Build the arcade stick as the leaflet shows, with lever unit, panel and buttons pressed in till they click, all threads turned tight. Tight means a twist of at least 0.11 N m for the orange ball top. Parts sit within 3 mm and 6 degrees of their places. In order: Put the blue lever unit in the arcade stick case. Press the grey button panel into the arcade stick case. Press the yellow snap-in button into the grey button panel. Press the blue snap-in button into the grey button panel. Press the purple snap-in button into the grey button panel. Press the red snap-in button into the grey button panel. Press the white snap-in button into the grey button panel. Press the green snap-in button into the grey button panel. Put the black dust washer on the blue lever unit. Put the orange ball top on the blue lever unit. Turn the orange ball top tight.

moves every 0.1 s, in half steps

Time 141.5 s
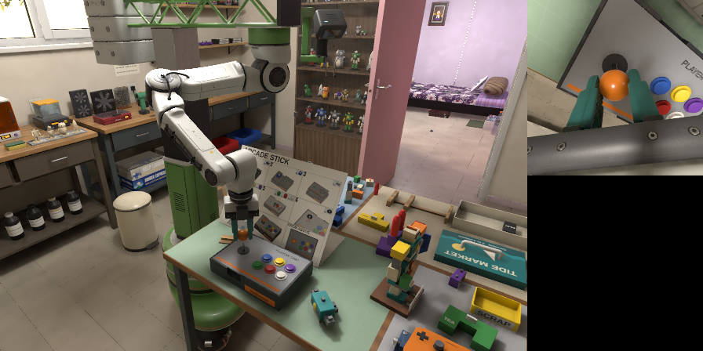C526 R484647448500600499599500513033e428546492

hold
R500506498
R500514496500500502500
R500516496
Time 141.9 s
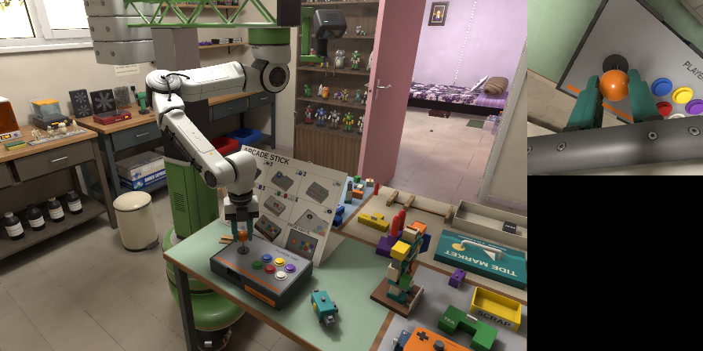C526 R484649448500600500599500513033e428547491

R500512498
R500510500
R500508500
R500506500
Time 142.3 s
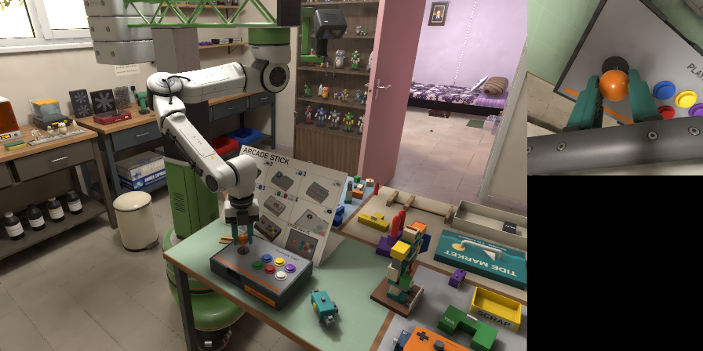C526 R484651448500600500599500513033e428549491

hold
hold
R500504500500546500500
R500504500500590500500e495522510
R500504500500612500500
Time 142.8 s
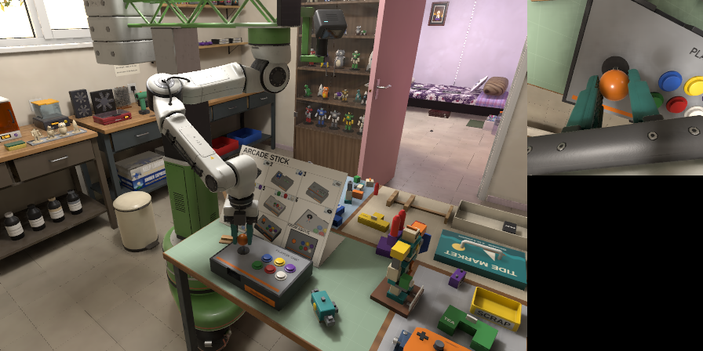C526 R484651448499600500599501483033e428550491

R500504500500614500500
R500504500500616500500e495530514
R500504500500614500500
R502504498500614500500
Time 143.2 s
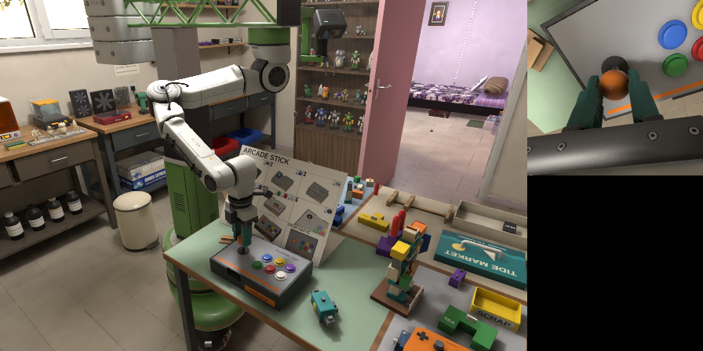C526 R484651448499600501555501417033e427555494

R502504498500616500500
R502504498498616500500e495530516
R502502498498614500500
R502502498498614498500
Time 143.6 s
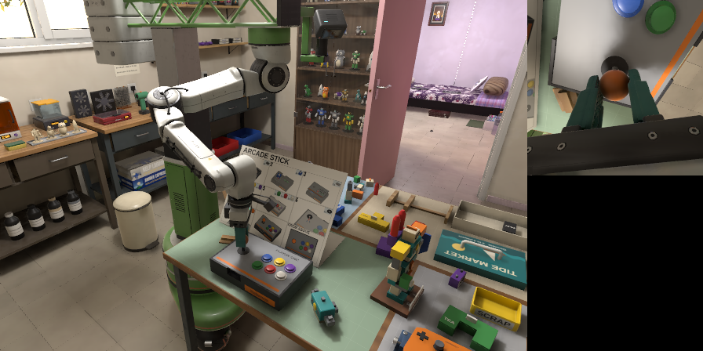C526 R484651448500600501477501403033e426560497

R502502498498614498500e499540520
R502502496498614500500
R502502496498616500500
R502502496498616500500
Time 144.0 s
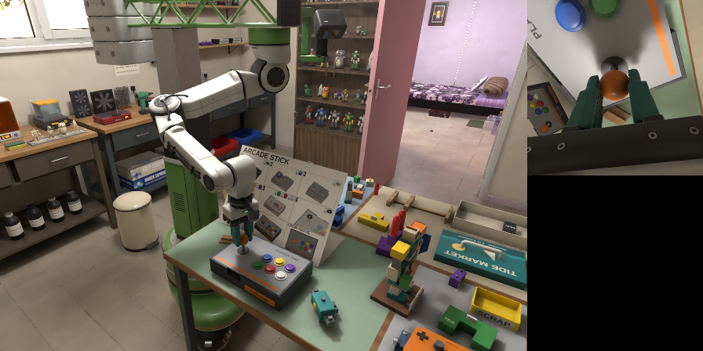C526 R484651448500600501413501450033e426567501

R502502496498614500500e503542520
R502502496498614500500
R502502496498616500500
R500502496498616500500e511546519
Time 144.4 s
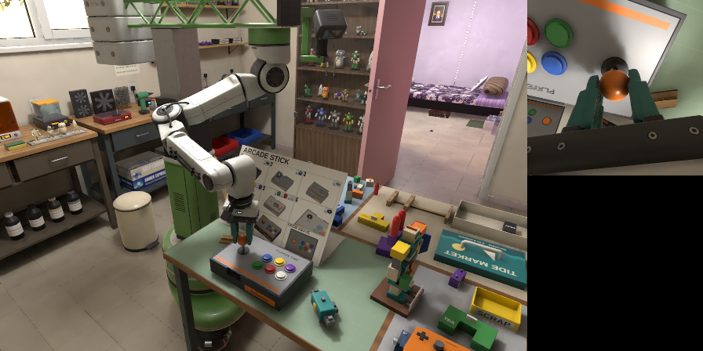C526 R484651448501600501404500529033e426575505

R500502496498614500500
R500502496498614502500
R500502496500614502500
R500502496500616500500e520552521
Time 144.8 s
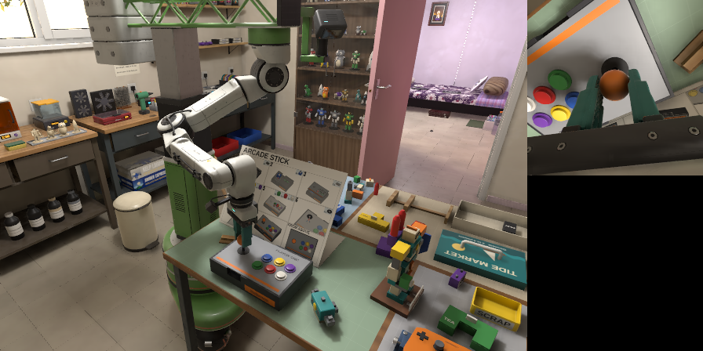C526 R484651448500600500455500589033e429584509

R498502496500616500500
R498502496500616500500
R498502496500614500500
R498502498500614500500e531556520
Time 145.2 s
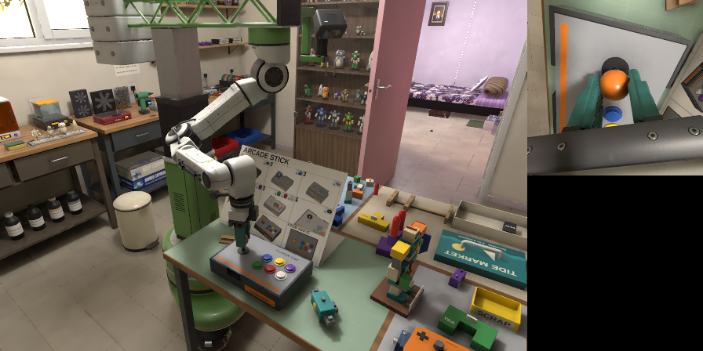C526 R484651448500600500534500594033e433594513

R498502498500608500500
R500502498500570500500
R500502498500528500500
hold
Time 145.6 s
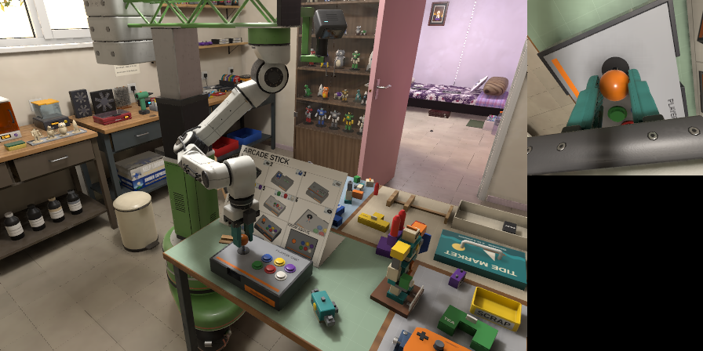C526 R484651448500600500576500565033e438601515

hold
R500502498500502500510
hold
hold
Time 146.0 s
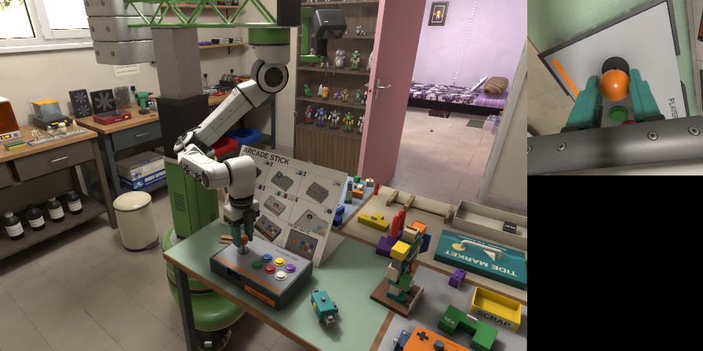C526 R484651448500600500576500565039e438602516

hold
R500498502500492500500
R500498502500454500500
R498500500500414500500
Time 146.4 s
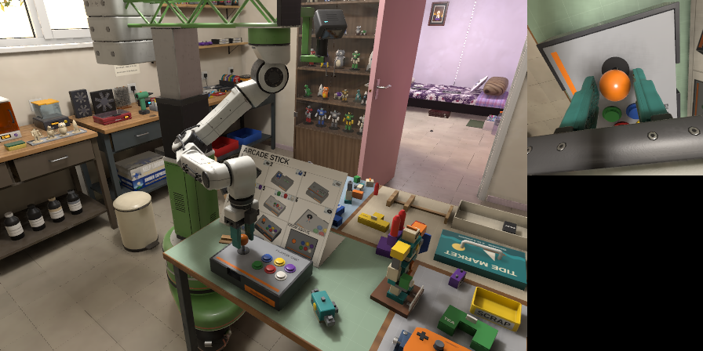C526 R484651448500600500561500579043e437600515

R498500500500394500500
R500498500500390500500
R500498500500388500500
R500500500500388498500e481456483
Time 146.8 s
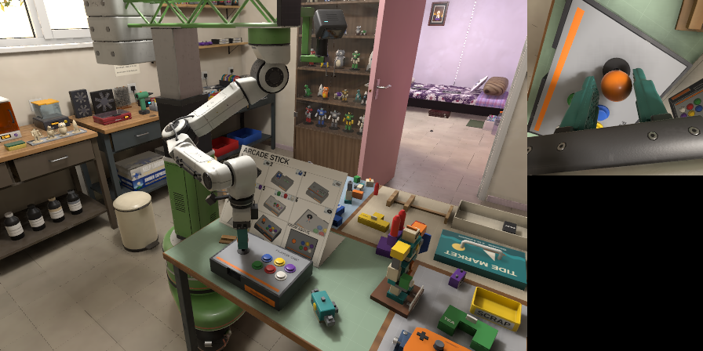C526 R484651448499600500485500599043e431589511

R500500500500388498500
R500500500500388500500
R500498500500388500500
R500498500500388500500e491462483
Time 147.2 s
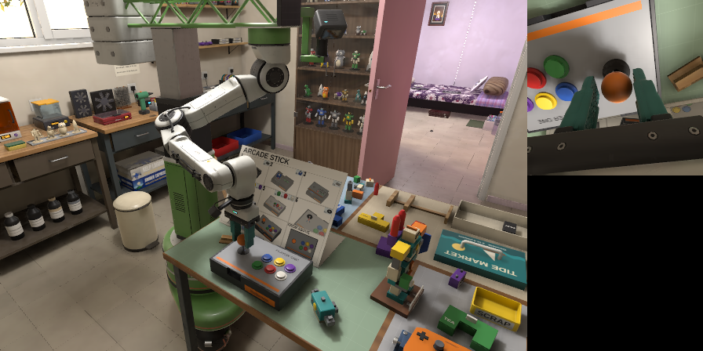C526 R484651448500600500418500558043e427579506

R500498500500388500500
R500500502500390500500
R498500500500390500500
R500500500500388500500e497466484
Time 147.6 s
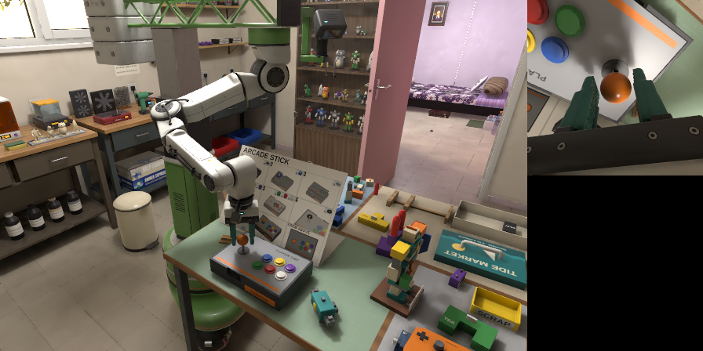C526 R484651448500600500402500482043e426571502

R500498500500388500500
R500498500502388498500
R498500500502388500500e499468484
R500500500500388500500
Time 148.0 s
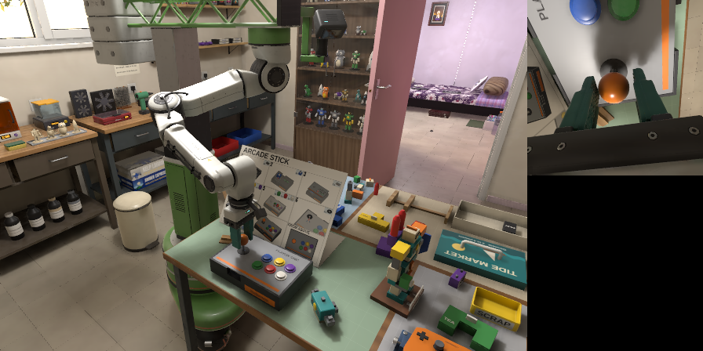C526 R484651448500600501445500416043e426564499

R500500502500388500500
R500498500500388500500e503474486
R500500500500388500500
R500500500500388500500
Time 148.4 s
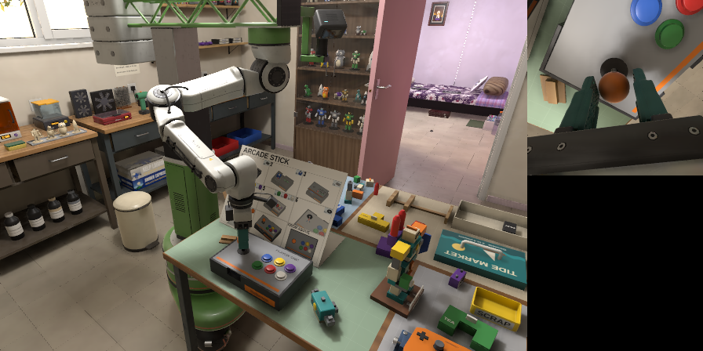C526 R484651448500600500523500403043e426558496

R500500500500390500500
R500498500502390500500e503476488
R500498500502388500500
R500500500500388500500
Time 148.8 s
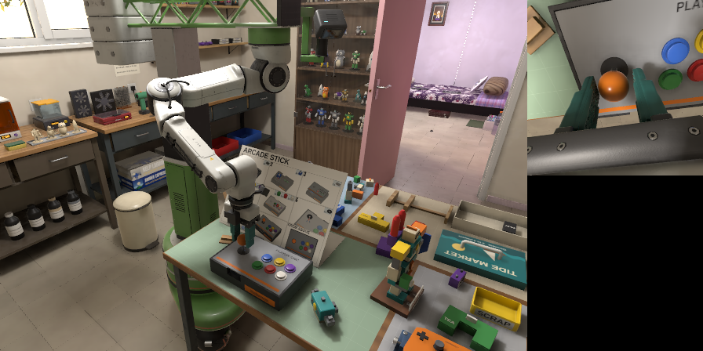C526 R484651448499600500586501449043e428553492

R498500500500388500500e503482492
R500500500500396500500
R500500500500432500500
hold
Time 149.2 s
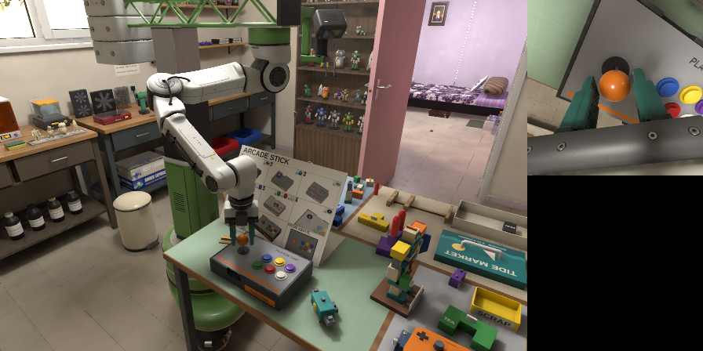C526 R484651448500600500600500506043e428549491

hold
R500498500500500500496
hold
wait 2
R500500500500500500496
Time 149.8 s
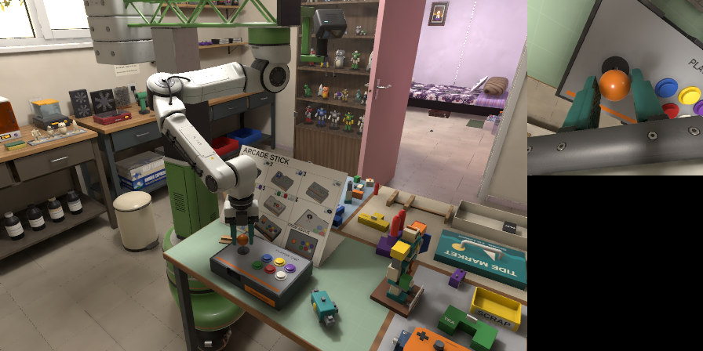C526 R484651448500600500600500507039e428549491

hold
R500500500500500500496
hold
R500500500500508500496
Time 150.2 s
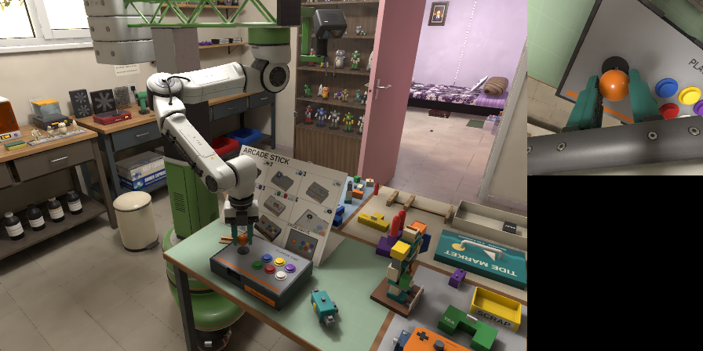C526 R484651448500600500600500507033e428549491

R500500500500546500500
R500500500500586500496
R500500500500606500500e495526512
R500500500500610500500
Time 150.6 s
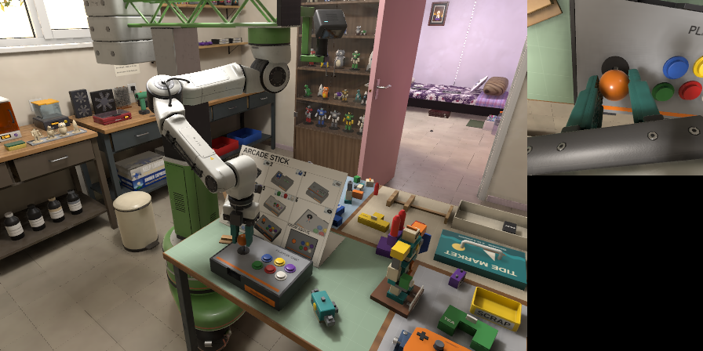C526 R484651448499600500591501457033e428552492

R502500500500612498500
R502500500500612498500
R502500500500612500500e495528514
R502500500500612500500
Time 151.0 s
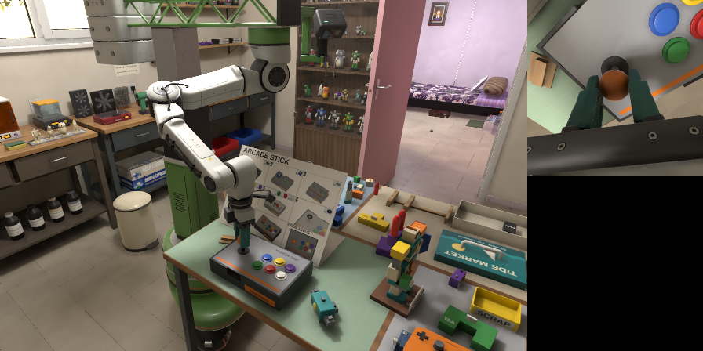C526 R484651448499600501532501405033e427556495

R504500498498612498500
R504500498498612498500
R504500498498612500500e497534518
R504500496498612500500
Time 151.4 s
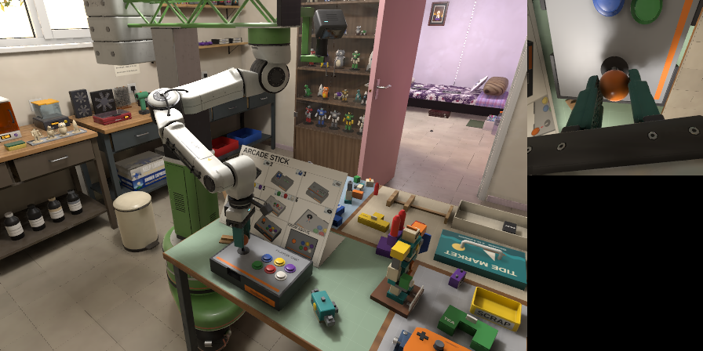C526 R484651448500600501454501411033e426562498

R504500496498612498500
R504500496498612498500
R502500496498612500500e501540520
R502500496498612500500
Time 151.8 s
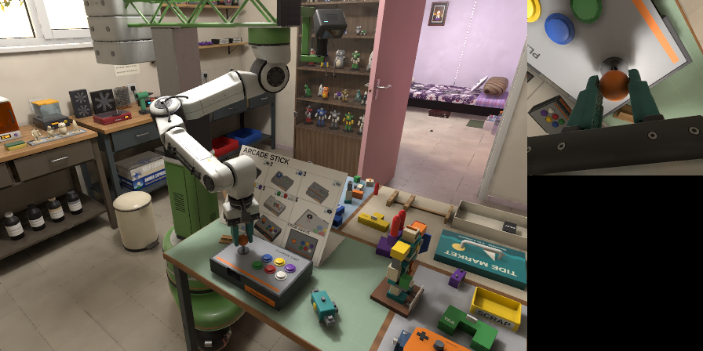C526 R484651448500600501404500472033e426569502

R502500494498612500500
R502500494498612500500
R500500494498612500500
R500500494498612500500e510546521
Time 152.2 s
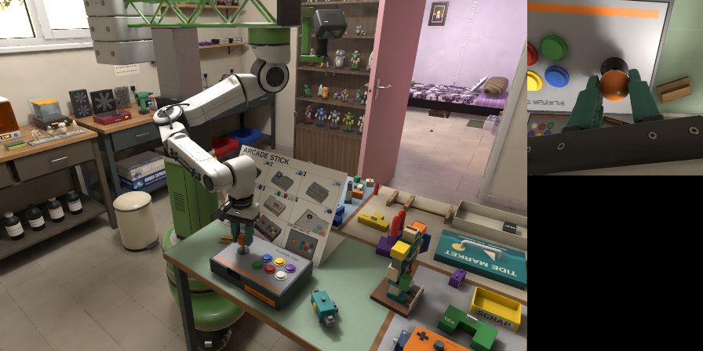C526 R484651448500600501413500550033e427577506

R500500496498612500500
R500500496498612500500
R498500496498612500500
R498500496498612500500e520552523
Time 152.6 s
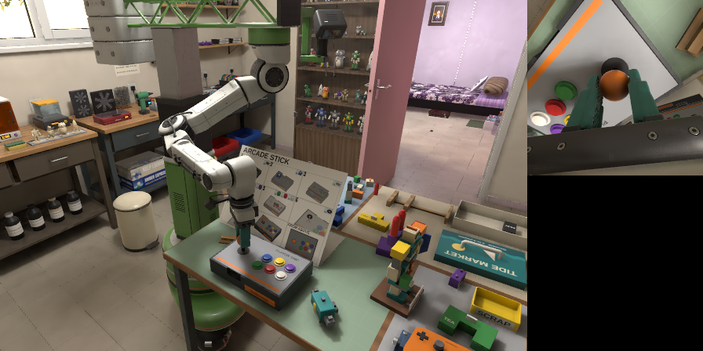C526 R484651448500600500476500597033e429586510

R498500496498612500500
R498500496500612500500
R498500498500612500500
R498500498498606500500
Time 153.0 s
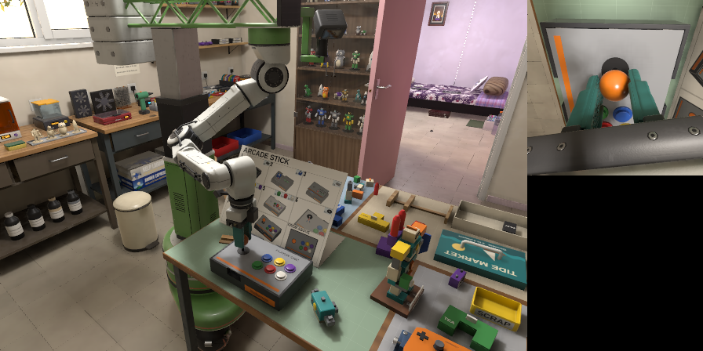C526 R484651448500600500553500585033e434597514

R498500498498568500500
R498500498500526500500
hold
R498500500500500502500
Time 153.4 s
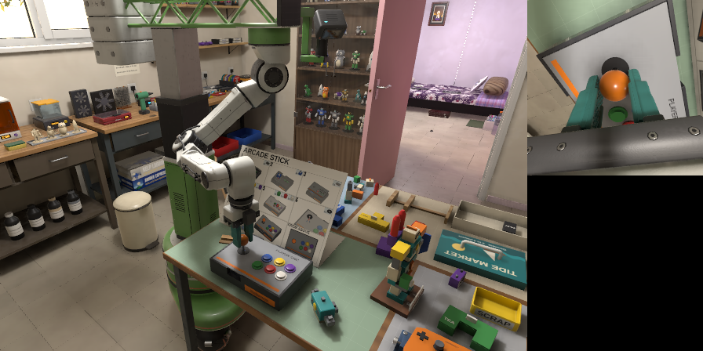C526 R484651448500600500576500565033e437600515

hold
hold
R498500500500500500510
R498500500500500500509
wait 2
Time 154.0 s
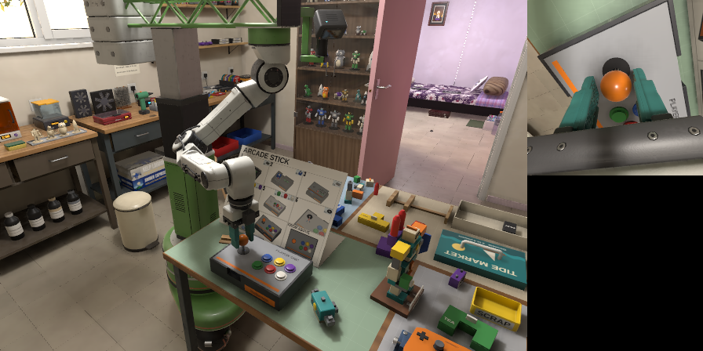C526 R484651448500600500577500564042e437600515

hold
hold
R500500500500474500500
R500500500500432500500
R500500500500400500500e477458484
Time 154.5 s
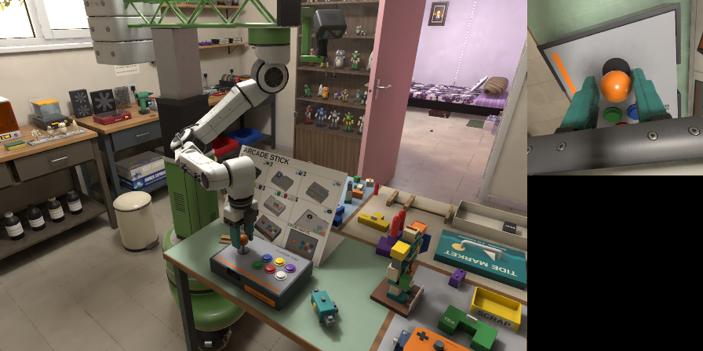C526 R484651448500600500561500579042e435597514

R500498500500390500500
R500498500500388500500
R500500500500388500500
R500500500500388500500
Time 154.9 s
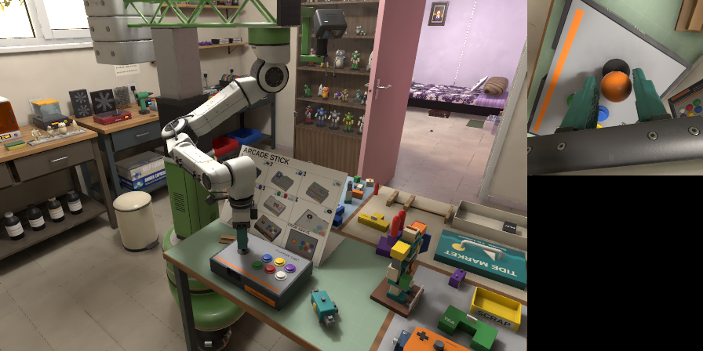C526 R484651448500600500485500599042e430587510

R500500500500388500500e485458483
R500498500500390498500
R502498500500390498500
R500498500500388500500
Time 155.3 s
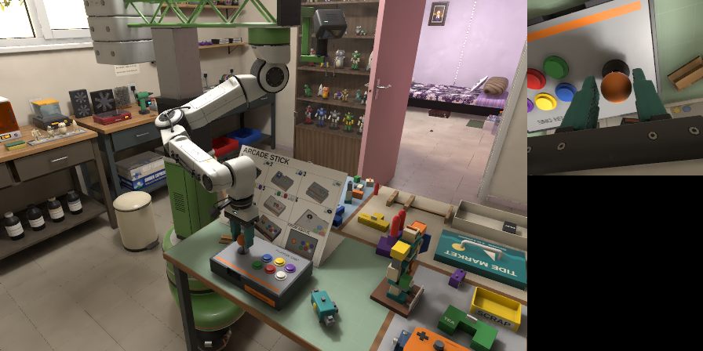C526 R484651448500600500419500558042e427578506

R500500500500388500500e493462482
R500500500500388500500
R500500502500388500500
R498498500500388500500e497466484
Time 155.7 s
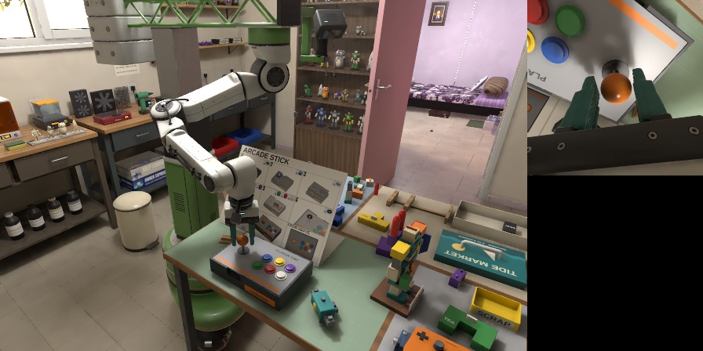C526 R484651448500600500402500481042e426569502

R500498500500388498500
R500500500500388500500
R500500500500390500500
R500500500500390500500e501472486
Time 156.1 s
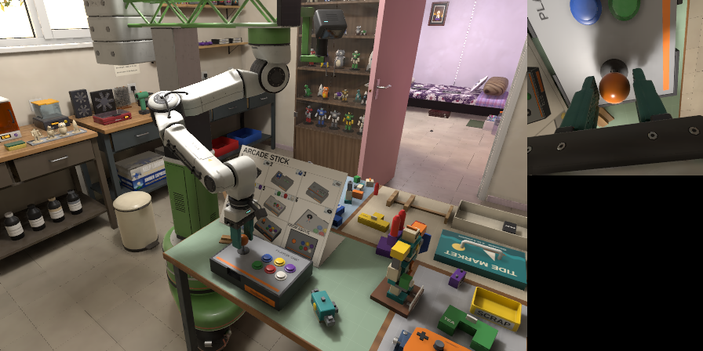C526 R484651448500600500445500416042e426562498

R500498500500388500500
R500498500500388500500
R500500500502388500500e503474486
R500500500502388500500
